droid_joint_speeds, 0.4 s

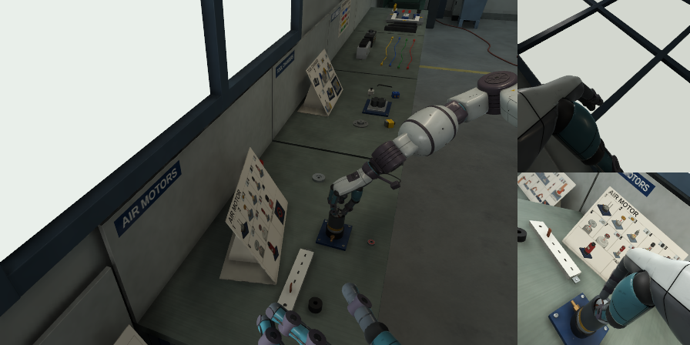R joints 106 70 -112 118 48 -35 43, 649 -281 135, 13 1 -99, 89 44 12, 3, tips 21 41 153, 24 75 155, 9 54 89. L joints 30 26 37 134 49 -49 70, 570 454 601, 79 -59 17, -50 -77 -39, 119, tips 21 14 152, 30 -130 154, 6 -130 154. Torso joints 532. Base. Camera 525 738 1003, 32 -75 -58, -93 -37 -2

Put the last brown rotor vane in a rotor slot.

[0.03, 0.01, 0.01, 0.02, 0.04, -0.02, -0.03, 0.96, 0.000, -0.004, 0.000, 0.000, 0.005, 0.000, -0.002, 0.000, 0.002, 0.00, 0.00, 0.00, 0.00, 0.00, 0.00, 0.00, 0.00, 0.000, 0.000, 0.000, 0.000, 0.000, 0.000, 0.000, 0.000, 0.000, 0.000, 0.000, 0.000, 0.000]
